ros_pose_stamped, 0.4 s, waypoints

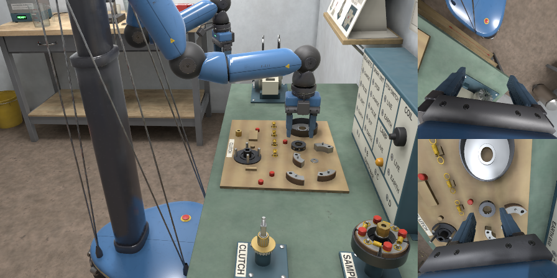R 534 -111 63, -1 0 -100, 100 1 -1, 54. L 259 284 154, 0 0 -100, -44 90 0, 94. Base. Camera 438 -1113 593, -16 86 -48, 99 15 -5
right_pose: {position: {x: 0.5341, y: -0.1111, z: 0.0633}, orientation: {x: -0.704, y: -0.710, z: 0.004, w: 0.003}}
right_gripper: {position: 0.0538}
left_pose: {position: {x: 0.2589, y: 0.2844, z: 0.1539}, orientation: {x: -0.227, y: 0.974, z: 0.001, w: 0.000}}
left_gripper: {position: 0.0940}
base: {forward: 0.0000, left: 0.0000, turn_left: 0.000}

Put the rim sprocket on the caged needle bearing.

right_pose: {position: {x: 0.5335, y: -0.1112, z: 0.0230}, orientation: {x: -0.704, y: -0.710, z: 0.000, w: 0.002}}
left_pose: {position: {x: 0.2587, y: 0.2841, z: 0.1539}, orientation: {x: -0.227, y: 0.974, z: 0.001, w: 0.000}}
base: {forward: 0.0002, left: 0.0002, turn_left: 0.000}
